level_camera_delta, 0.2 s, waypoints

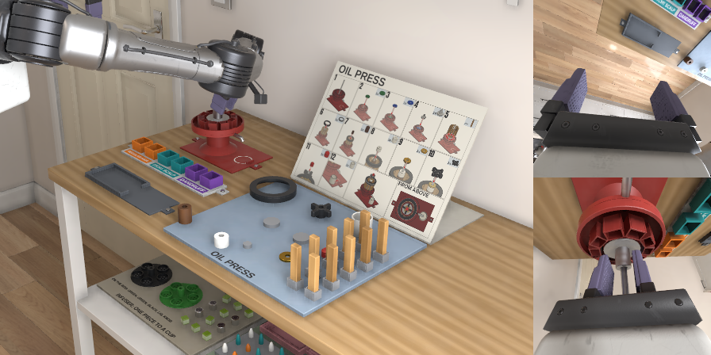R -107 707 1881, -34 91 22, -54 0 -84, 30. L -421 449 1751, 0 100 0, 83 0 -56, 94. Base. Camera 837, 0 44 90, 100 -1 0

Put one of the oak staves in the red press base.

R510466487498501498497 L500500500 B500500500
